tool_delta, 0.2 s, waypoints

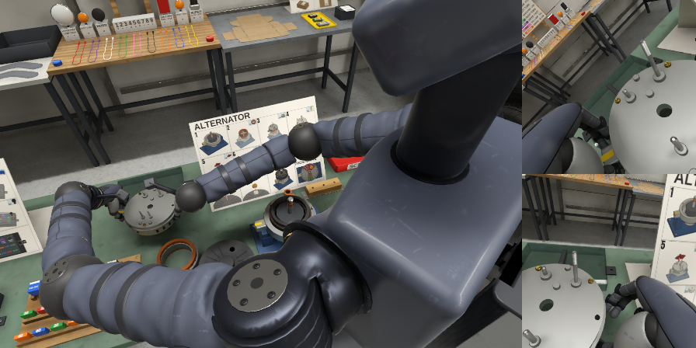R -278 712 559, -44 90 -1, 10 6 99, 35, tips 15 22 124, 24 72 125, 6 72 125, -10 40 66, -21 39 60. L -452 713 556, 0 100 0, 5 0 -100, 21, tips 15 -24 124, 24 -60 127, 5 -61 124, -10 -43 56, -22 -42 51. Base. Camera 804, -3 71 70, 100 4 0

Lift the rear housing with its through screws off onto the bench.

R488503532500501501485t511507499i500497500m500500500r500500500l500500500 L507499537500500503485t506448471i492533483m500521488r500500500l500500500 B500500500
